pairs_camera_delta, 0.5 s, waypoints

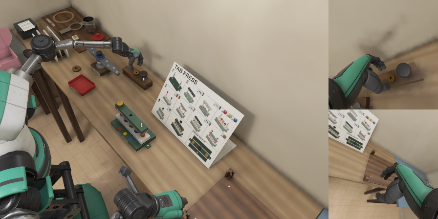R 9 306 796, 0 65 76, 91 -31 26, 50, tips 15 14 124, 24 79 126, 7 79 126, -10 40 66, -21 39 59. L -158 -242 1463, -1 65 76, -57 62 -54, 44, tips 15 -17 124, 23 -76 125, 6 -77 125, -10 -40 66, -21 -39 60. Base. Camera 1064, 0 -64 -77

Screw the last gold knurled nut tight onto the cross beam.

R: position x=+0 y=+0 z=-1 grip=+1 thumb thumb_x=+0 thumb_y=+0 thumb_z=+0 index index_x=+0 index_y=+0 index_z=+0 middle middle_x=+0 middle_y=+0 middle_z=+0 ring ring_x=+0 ring_y=+0 ring_z=+0 little little_x=+0 little_y=+0 little_z=+0 | L: position x=-1 y=+30 z=+31 rotation rx=+0.6 ry=-0.4 rz=-0.3 grip=+1 thumb thumb_x=+0 thumb_y=+0 thumb_z=+0 ring ring_x=+0 ring_y=+0 ring_z=+0 little little_x=+0 little_y=+0 little_z=+0 | base forward=+0 left=+0 turn_left=+0.0
